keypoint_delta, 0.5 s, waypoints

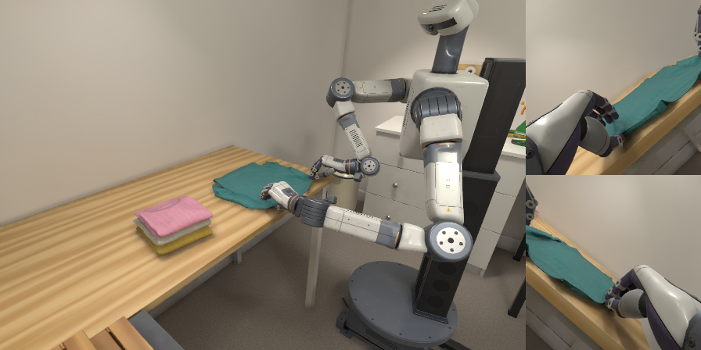R 208 509 1083, -62 73 27, -68 -68 29, 0, tips 15 44 124, 22 54 127, 4 47 125, -12 47 122, -28 49 110. L 44 506 875, -37 73 57, 40 68 -62, 27, tips 15 -26 124, 21 -68 125, 4 -68 125, -12 -66 121, -28 -67 109. Base. Camera 1315, 0 42 91, 100 -1 0

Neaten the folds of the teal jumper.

R500500500503503499497497501t504534480i498477489m501491495r500500500l500500500 L502498496498496502502502496t500500501i500500501m500501500r500498500l500498500 B500500500
